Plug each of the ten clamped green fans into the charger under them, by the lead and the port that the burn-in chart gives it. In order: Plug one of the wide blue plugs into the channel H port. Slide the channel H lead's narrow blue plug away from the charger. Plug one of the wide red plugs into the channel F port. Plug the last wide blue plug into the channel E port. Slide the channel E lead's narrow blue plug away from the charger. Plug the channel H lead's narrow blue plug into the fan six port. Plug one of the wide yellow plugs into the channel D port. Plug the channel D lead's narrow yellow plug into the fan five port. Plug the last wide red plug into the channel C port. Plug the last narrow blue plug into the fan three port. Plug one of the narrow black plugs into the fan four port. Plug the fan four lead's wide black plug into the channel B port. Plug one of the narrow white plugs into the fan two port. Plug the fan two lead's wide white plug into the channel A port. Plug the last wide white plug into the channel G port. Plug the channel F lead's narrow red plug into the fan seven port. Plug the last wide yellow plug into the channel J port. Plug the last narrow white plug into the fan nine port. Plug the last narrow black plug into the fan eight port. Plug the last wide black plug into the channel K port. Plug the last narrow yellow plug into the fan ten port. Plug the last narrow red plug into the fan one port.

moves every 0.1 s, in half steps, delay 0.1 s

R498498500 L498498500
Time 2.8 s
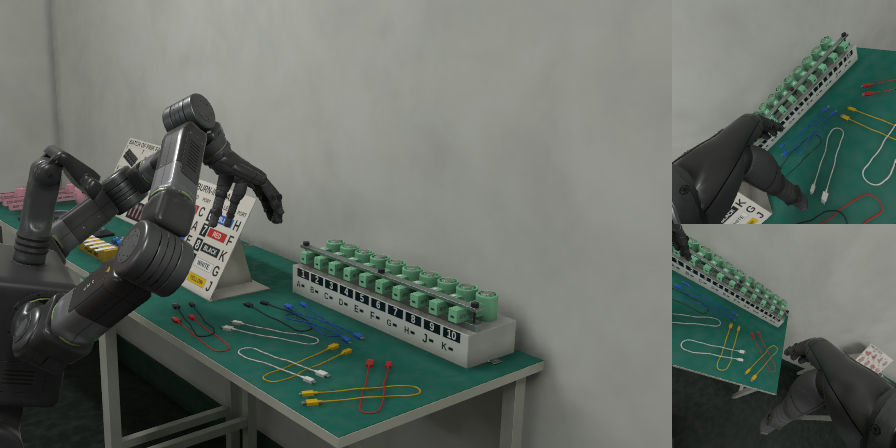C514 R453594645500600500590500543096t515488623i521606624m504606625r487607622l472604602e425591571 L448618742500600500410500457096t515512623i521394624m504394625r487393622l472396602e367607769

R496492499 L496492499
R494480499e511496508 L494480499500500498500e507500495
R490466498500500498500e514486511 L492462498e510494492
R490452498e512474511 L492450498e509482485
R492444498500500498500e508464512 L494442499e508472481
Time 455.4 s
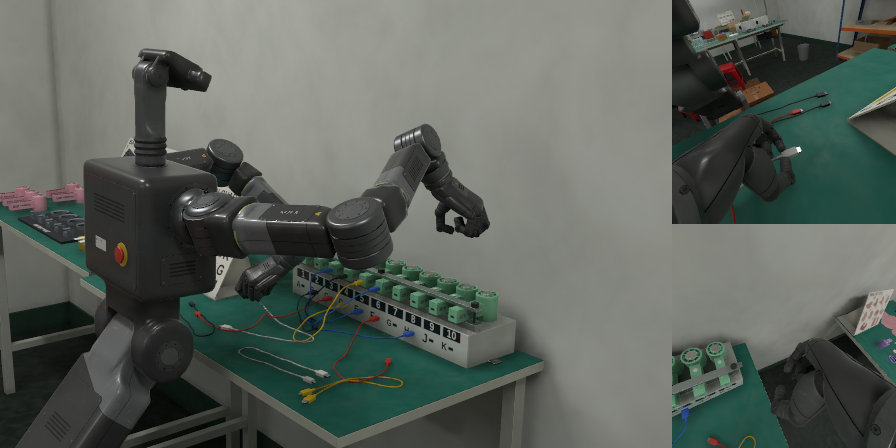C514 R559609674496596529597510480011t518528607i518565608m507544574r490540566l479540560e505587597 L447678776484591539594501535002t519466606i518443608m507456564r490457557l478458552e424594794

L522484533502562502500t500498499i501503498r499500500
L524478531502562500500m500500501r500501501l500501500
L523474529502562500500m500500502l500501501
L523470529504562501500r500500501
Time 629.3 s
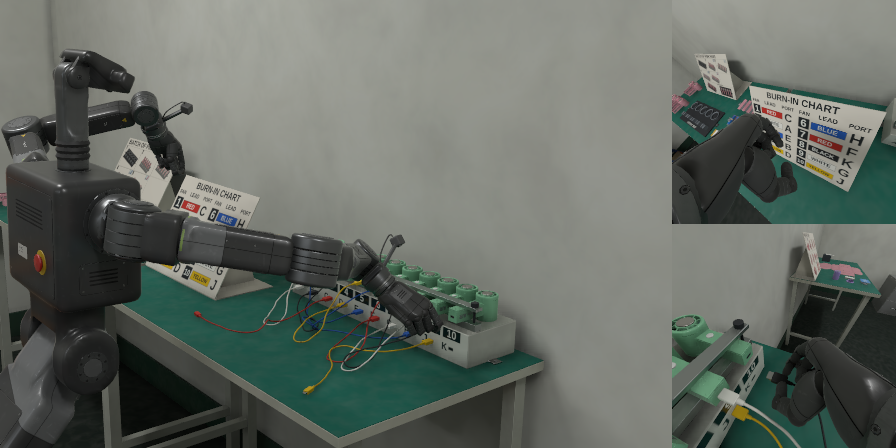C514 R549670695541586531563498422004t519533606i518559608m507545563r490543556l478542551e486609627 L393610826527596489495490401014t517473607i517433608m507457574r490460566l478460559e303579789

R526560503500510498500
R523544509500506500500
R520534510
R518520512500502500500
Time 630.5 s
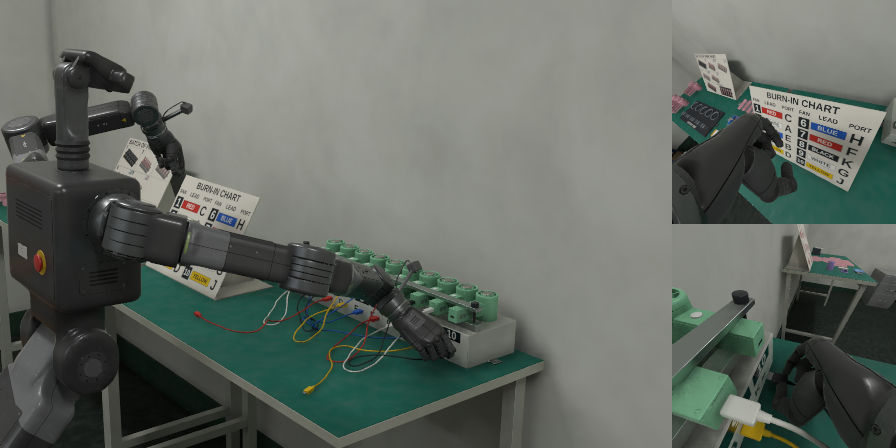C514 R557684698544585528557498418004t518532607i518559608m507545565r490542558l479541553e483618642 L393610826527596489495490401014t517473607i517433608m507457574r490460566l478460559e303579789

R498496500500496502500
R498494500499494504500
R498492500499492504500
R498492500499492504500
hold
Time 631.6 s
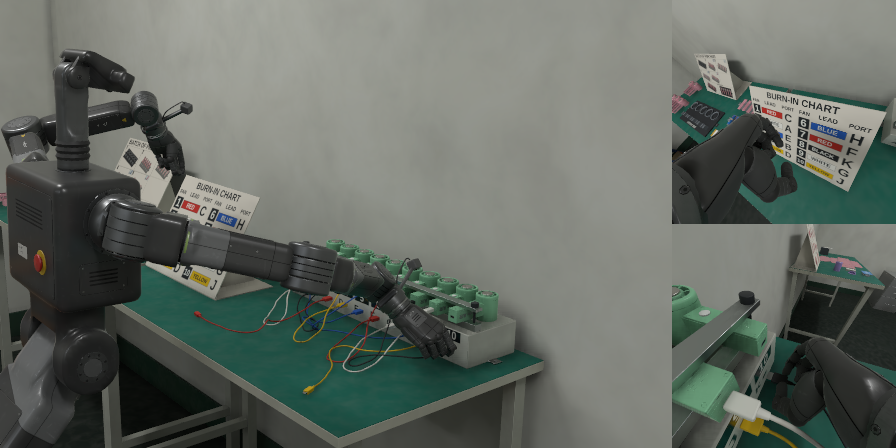C514 R557683698540587529561498421004t518532607i518559608m507545565r490542559l479541553e483616640 L393610826527596489495490401014t517473607i517433608m507457574r490460566l478460559e303579789

R504498501
R504498503
R504498501
R502498502
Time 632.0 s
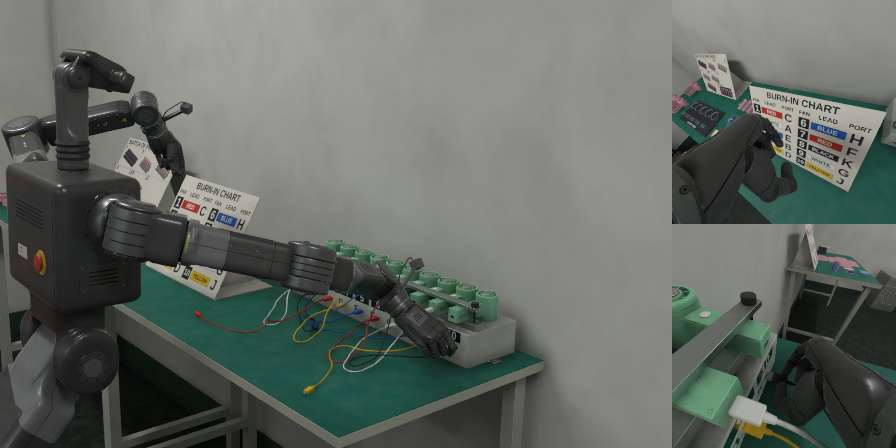C514 R557683699540587528560499420004t518532607i518559608m507545565r490542559l479541553e483617642 L393610826527596489495490401014t517473607i517433608m507457574r490460566l478460559e303579789

hold
hold
hold
Rt500504498i501494497m500500501
R502500498t500505497i501493496m500500499r500501499l500501499
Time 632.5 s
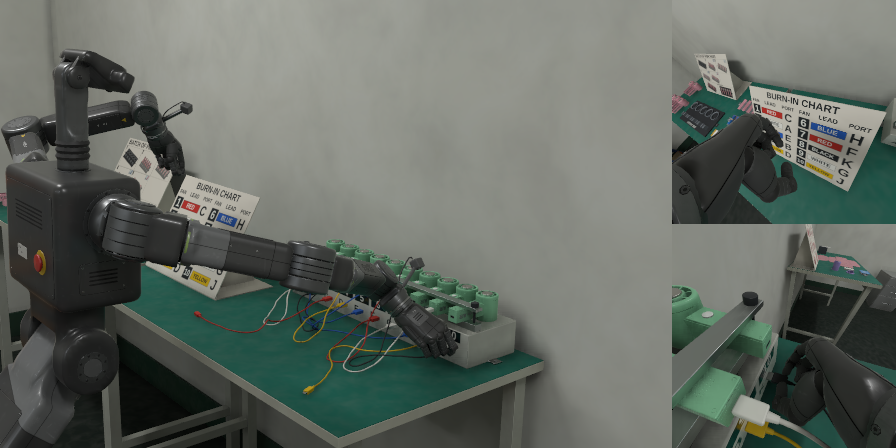C514 R558683699540587528560499420004t518532607i518559608m507545565r490542559l479541553e483617643 L393610826527596489495490401014t517473607i517433608m507457574r490460566l478460559e303579789

Rr500501498
R502498500t500507497i501491496m500500498l500501498
R504498501500502500500t501508496i502490495
R506498503t501509495i502489494
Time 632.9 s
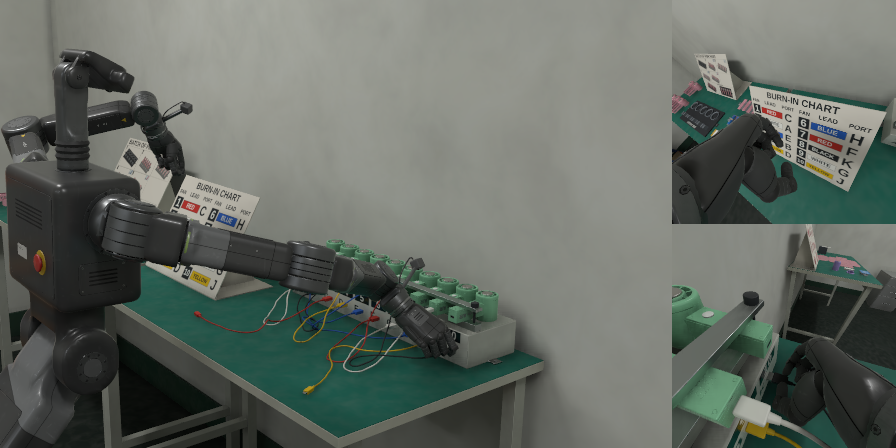C514 R558683699540587528560499420004t517532607i518559608m507545564r490543557l478542552e483617643 L393610826527596489495490401014t517473607i517433608m507457574r490460566l478460559e303579789

R506498503500504500500t502511494i503488493
R507498504500504500500t502512494i503486492m500501499r500501499
R506498503t503514493i503485491
Rt503515492i501484490
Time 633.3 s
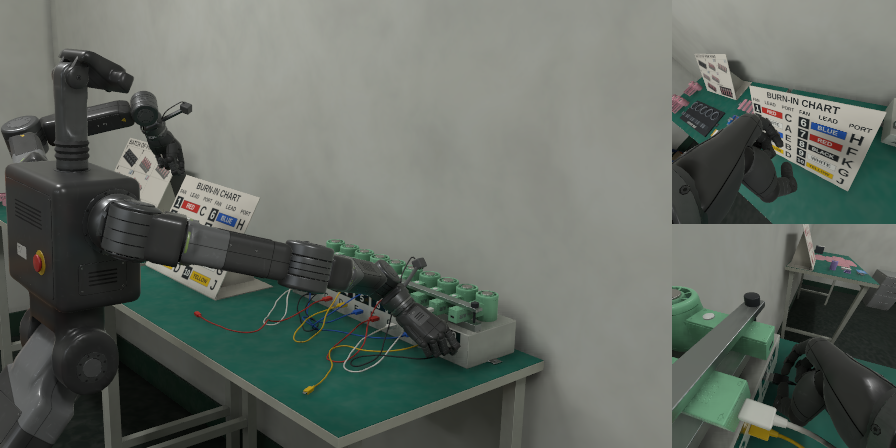C514 R559683699540587527558499418004t516533606i520559608m507545563r490543556l478542551e482617646 L393610826527596489495490401014t517473607i517433608m507457574r490460566l478460559e303579789

hold
hold
hold
hold
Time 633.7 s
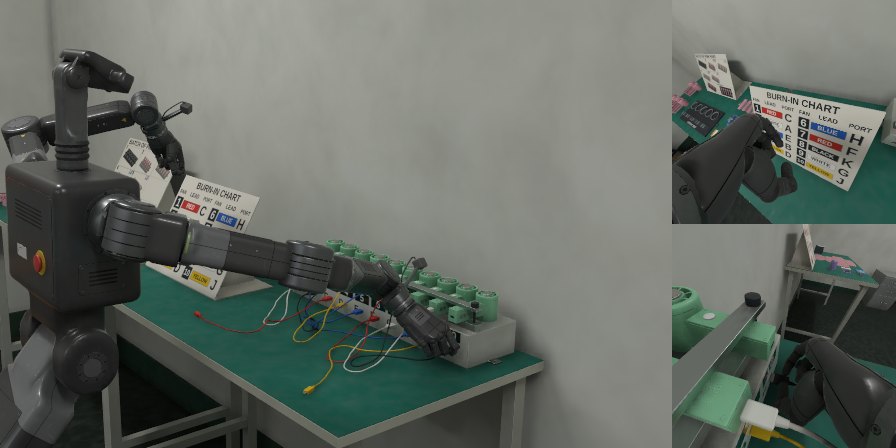C514 R559683699540588527557499418004t516533607i519559609m507546563r490543556l478542551e482617646 L393610826527596489495490401014t517473607i517433608m507457574r490460566l478460559e303579789

Rt505521487i504479485
R504498503500502500500t505522486i504478484
Rt505523486
hold
R506498503500502500500
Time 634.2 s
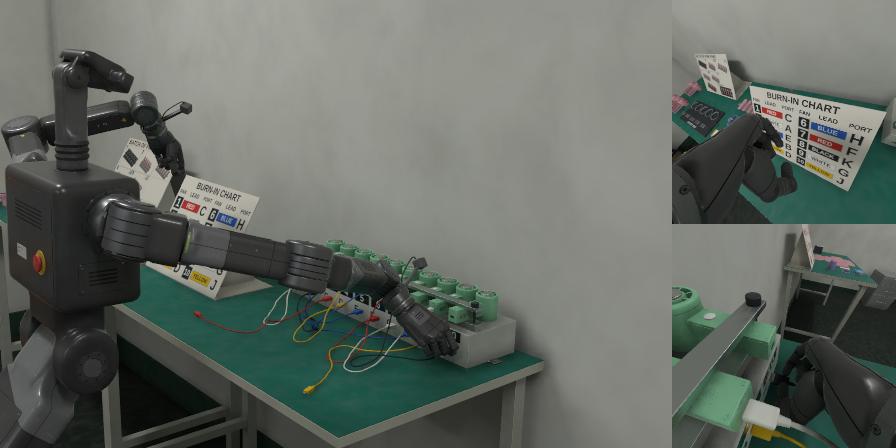C514 R559683700540588526557499418004t516533607i518559609m507546563r490543556l478542551e482617647 L393610826527596489495490401014t517473607i517433608m507457574r490460566l478460559e303579789

R507498504500504500500
R511496506500506500500
R513496509500506500500
R514498511502506498500
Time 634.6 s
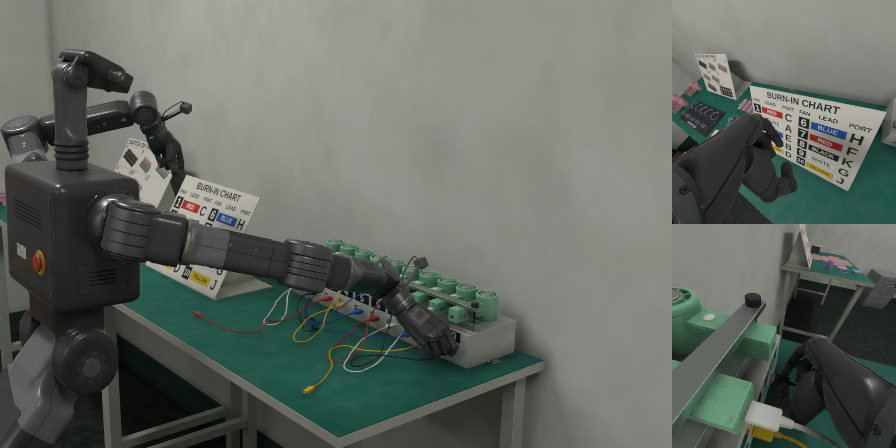C514 R559683700541588525555498416004t515533607i518559609m507546563r490543556l478542551e481618649 L393610826527596489495490401014t517473607i517433608m507457574r490460566l478460559e303579789

R514498511502506498500
R515498509
R515498509500504500500
R513500509500510500500
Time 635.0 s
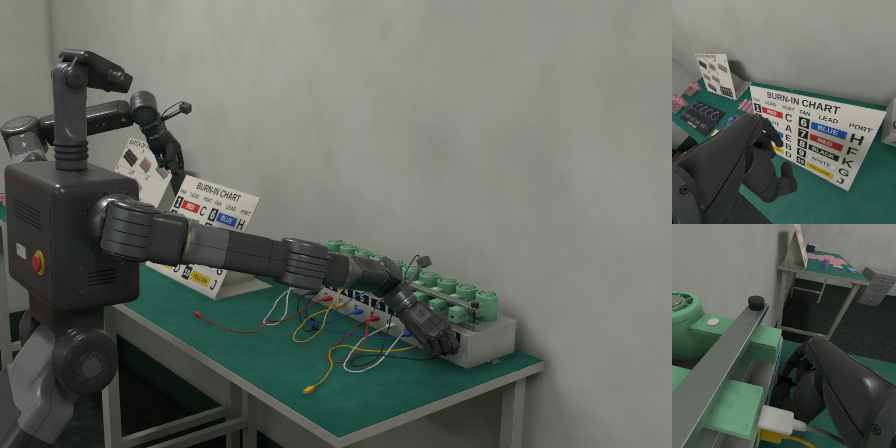C514 R560683701542588524552499414004t514533606i518559609m507546563r490543556l478542551e480618653 L393610826527596489495490401014t517473607i517433608m507457574r490460566l478460559e303579789

R509500508500514500500
R507500504500500500500
R508502500500482500500
R509502498500480500500t508523486i505477483
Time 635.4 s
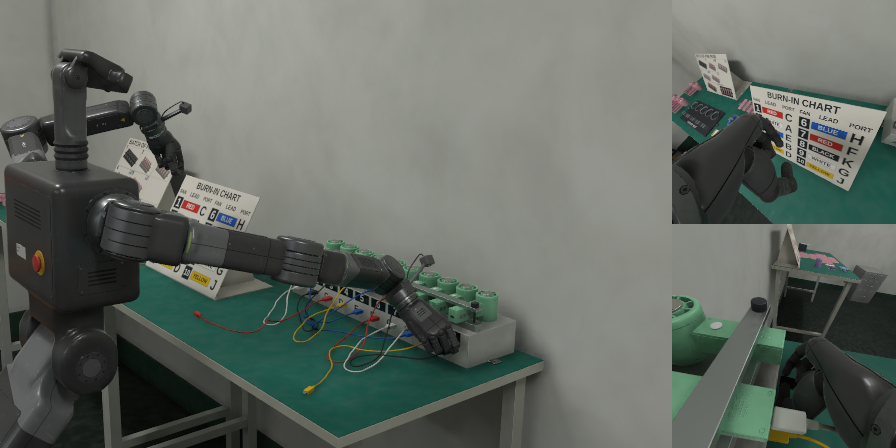C514 R561683702543588522547498412004t514533606i518559609m507546563r490543556l478542551e478618658 L393610826527596489495490401014t517473607i517433608m507457574r490460566l478460559e303579789

hold
hold
hold
hold
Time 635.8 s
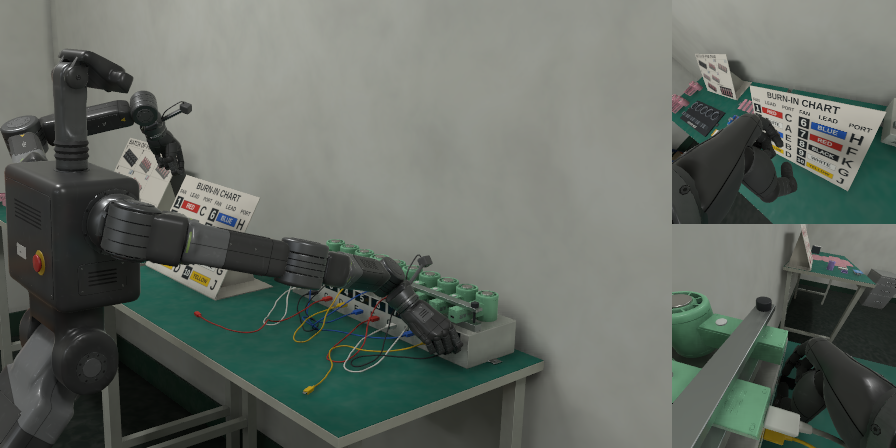C514 R561683702541588525555498417004t517533607i519559609m507546563r490543556l478542551e480618653 L393610826527596489495490401014t517473607i517433608m507457574r490460566l478460559e303579789

hold
R501500496t504518490i503482488
R497500495t502507497i501493497
Rt500499500i500501500
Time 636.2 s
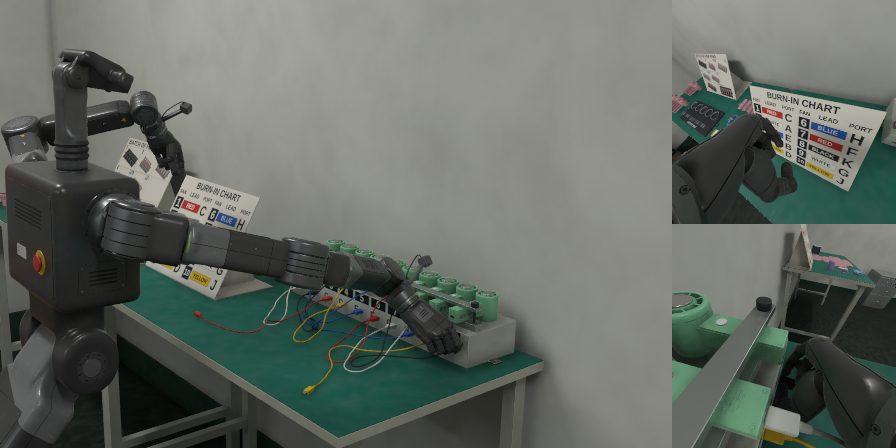C514 R561683702541588525555498417004t518533607i519558609m507546563r490543556l478542551e480618653 L393610826527596489495490401014t517473607i517433608m507457574r490460566l478460559e303579789

R495500495500500502500
R488502489496496507500t499498500i499503500
R479504484493492515500t499497500i499503500
R476504479490488518500t499494500i499508500m500499502r500499501l500499501
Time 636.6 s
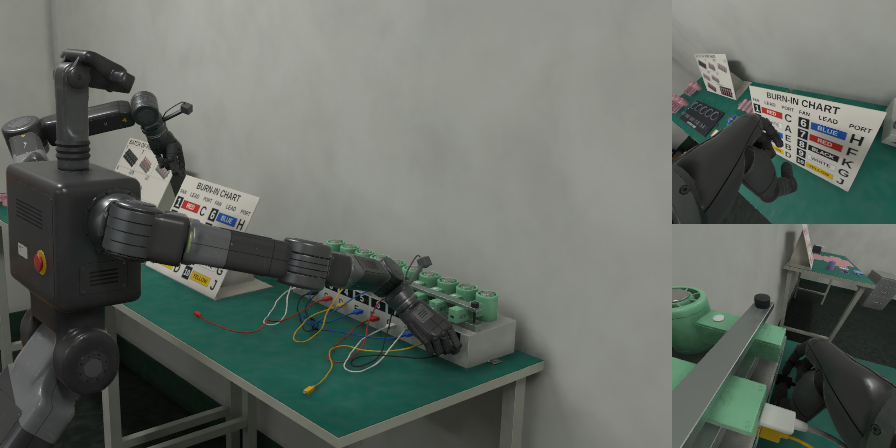C514 R560683701538589524556499417007t517531607i518560609m507546563r490543556l478542551e481617651 L393610826527596489495490401014t517473607i517433608m507457574r490460566l478460559e303579789

R476504479490488518500i499507499m500499505r500500503
R485502485493492513500t500498500m500499506r500499504l501498505
Ri500501499m500500506r500497505l500499504
Rm500500506r500498506l501498504
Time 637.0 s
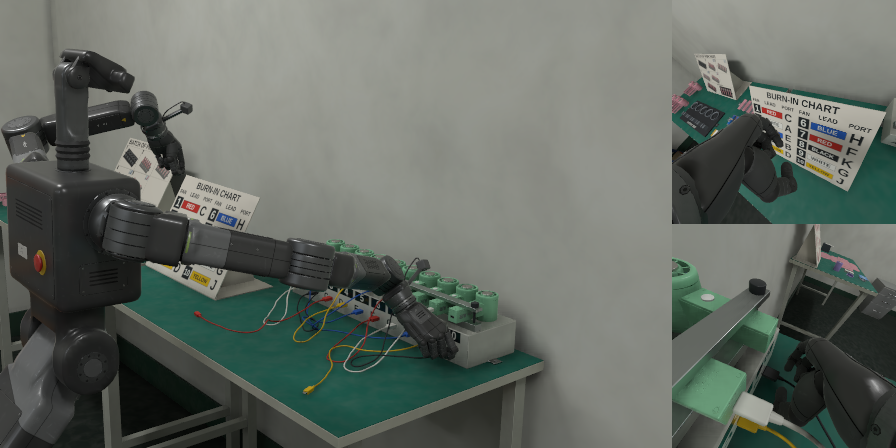C514 R555685697527594521562500421014t517526607i517568608m507544568r490543559l479540554e482616646 L393610826527596489495490401014t517473607i517433608m507457574r490460566l478460559e303579789

Rm500499505r499500504l501498503
Rr500500503l501499503
Rr500500502
hold
Rl500501501
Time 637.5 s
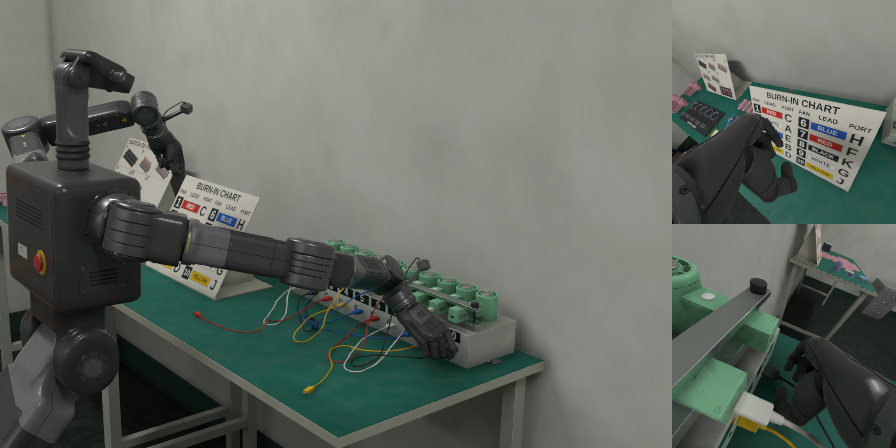C514 R555685698527594521562500421013t517527607i518567608m507543574r490541565l479538559e482616646 L393610826527596489495490401014t517473607i517433608m507457574r490460566l478460559e303579789

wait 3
R504500501
R507500504498500498500
R506500503
hold
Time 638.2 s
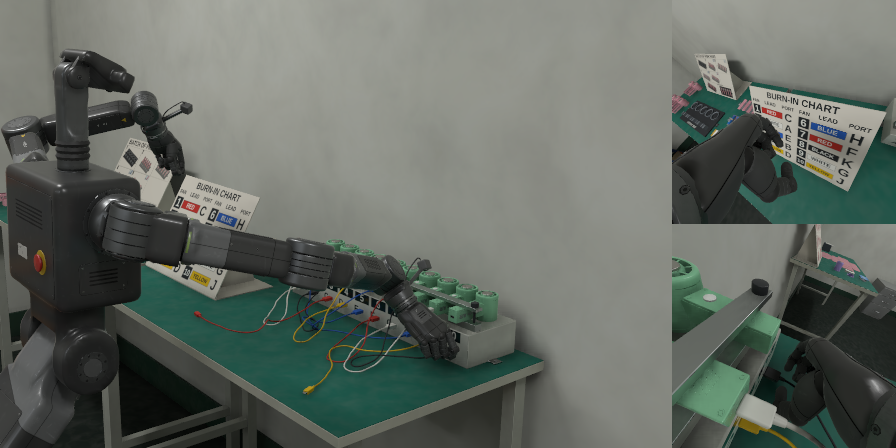C514 R556685698527594521562500421013t517527607i518567608m507543574r490541566l479539559e482616648 L393610826527596489495490401014t517473607i517433608m507457574r490460566l478460559e303579789

hold
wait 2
Rt501503500i500497500
Rt501505500i500495500
Ri500495500
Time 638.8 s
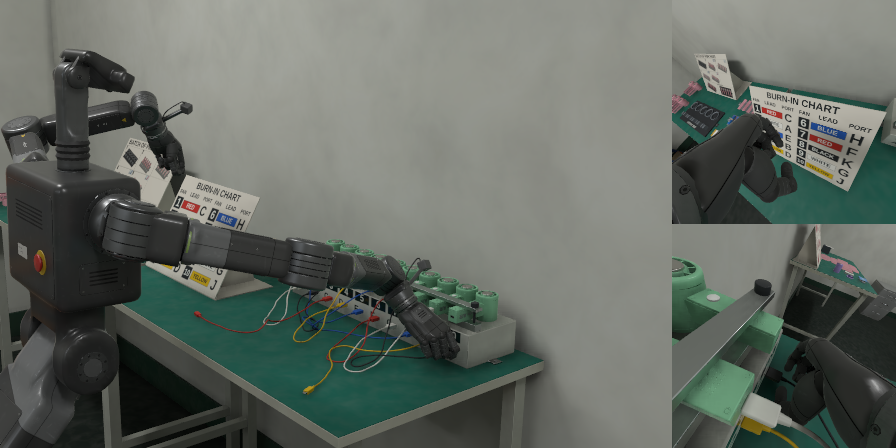C514 R556685698527594521562499421012t517527607i518567608m507543574r490541566l479539559e482616648 L393610826527596489495490401014t517473607i517433608m507457574r490460566l478460559e303579789

Ri500495500
Ri501495500
Rt500501499i501495500
Rt500502500i501495500
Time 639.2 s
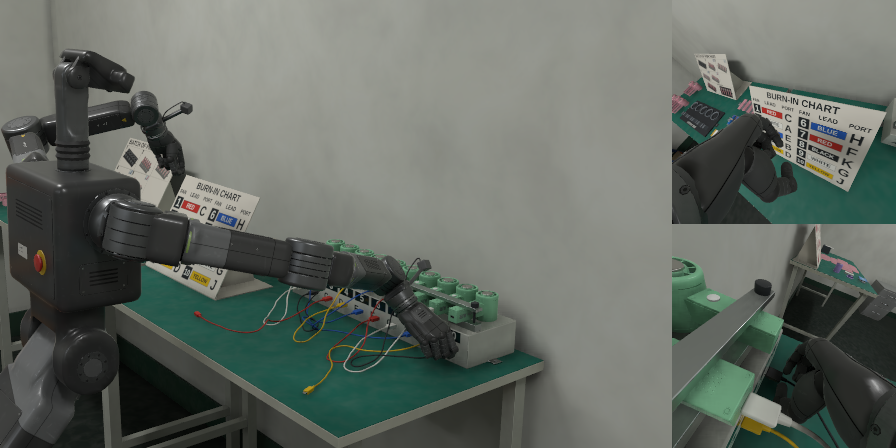C514 R556685698527594521562499421005t518532607i518560608m507543574r490541566l479539559e482616648 L393610826527596489495490401014t517473607i517433608m507457574r490460566l478460559e303579789

Rt500503500i501495500
Rt500500499i500499499
Rt500503497i500496497m500500499r500500499l500500499
Rt501507495i501493495m500500497r500500497l500500497
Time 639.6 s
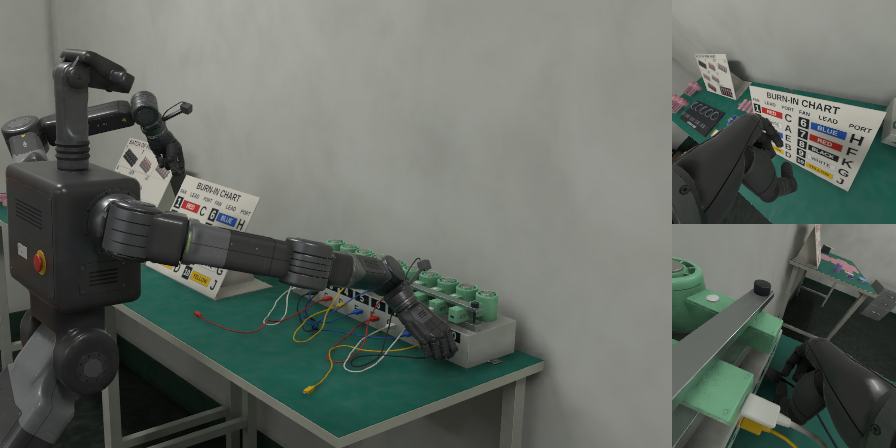C514 R556685698528594521562499421003t518532607i519557608m507543574r490541566l479539559e482616648 L393610826527596489495490401014t517473607i517433608m507457574r490460566l478460559e303579789

Rt501509496i502492496l501500497
Rt501508496m500500497r500500497
Rt500505498i501494497m500500497r500500497l501501498
Rt500506497i500493496m500500497l500500498
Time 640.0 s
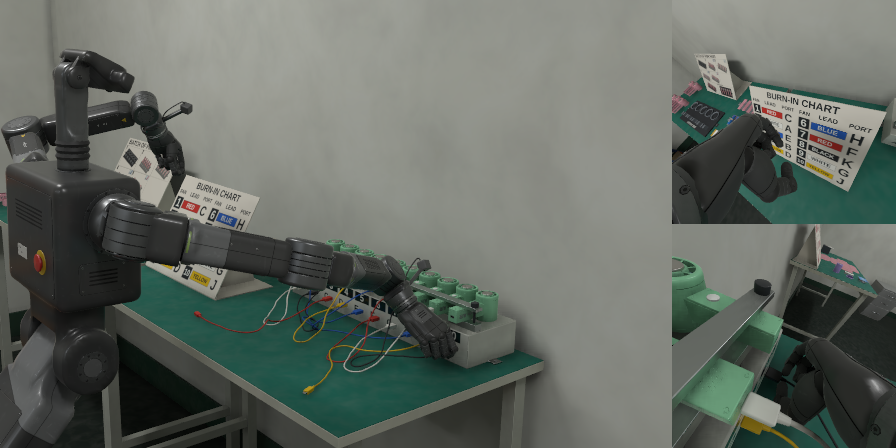C514 R556685698528594520562499421003t518533607i519558609m507543571r490541563l479539556e482616648 L393610826527596489495490401014t517473607i517433608m507457574r490460566l478460559e303579789

Rt500504497i500494496m500500497r500500497l500500498
Rt501503498i501495497m500500497r500500497l500500498
Rm500500497l500501498
R501498496502500500500t501506497i502493496m500501498r499501498
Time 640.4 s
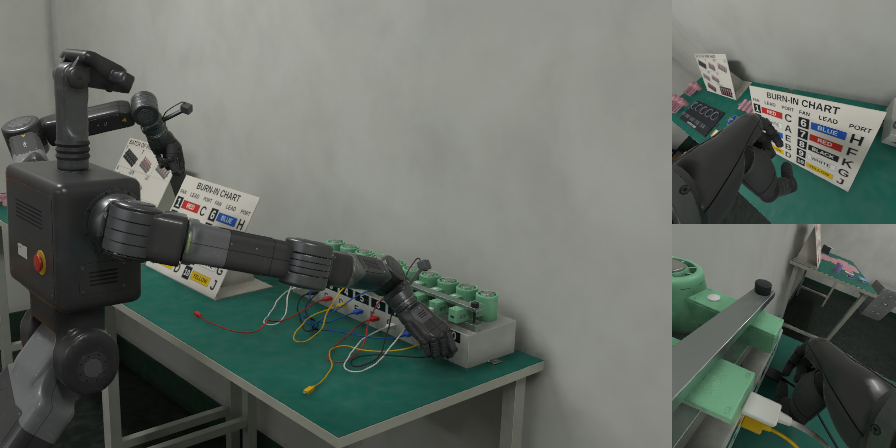C514 R556685698527594521562499421002t517533607i518558608m507543567r490541559l479540554e482616648 L393610826527596489495490401014t517473607i517433608m507457574r490460566l478460559e303579789

R499496494502500502500t501509495i502490494m500501498l500501499
Rt501510495l500501499
R501496496m500501498r500501499
R502498498500502500500l500501499
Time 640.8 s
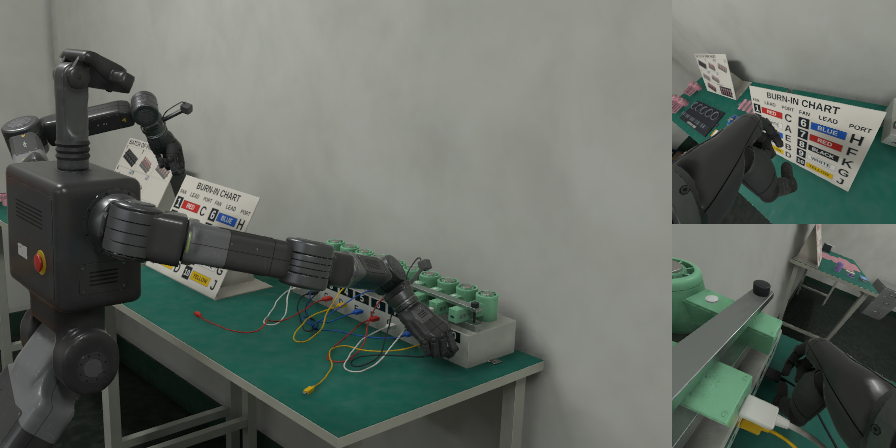C514 R556685698527594521562500421003t518533607i519558608m507544564r490541558l478541552e482616647 L393610826527596489495490401014t517473607i517433608m507457574r490460566l478460559e303579789

R504498501502504500500r500501499
R504498503502506500500i501489494r500501499
R506498503500508500500t502512493i502487492
R507496505500508500500t503514492i503485491
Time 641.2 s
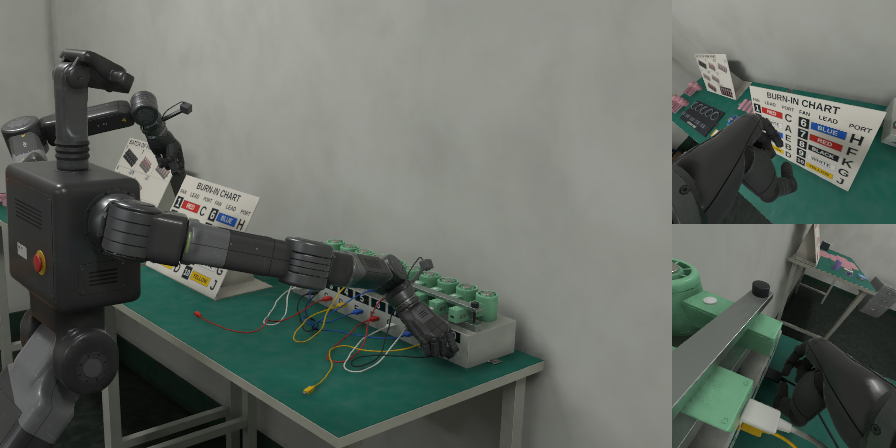C514 R557685698527594521560501420003t517533607i519558608m507545563r490542556l478542551e482616649 L393610826527596489495490401014t517473607i517433608m507457574r490460566l478460559e303579789

R509496506500508500500t504516490i504483489
R509496506500508498500t504518489i504482487
R509494508500508498500t505520487i505480485
R509496508t505521486i505479484
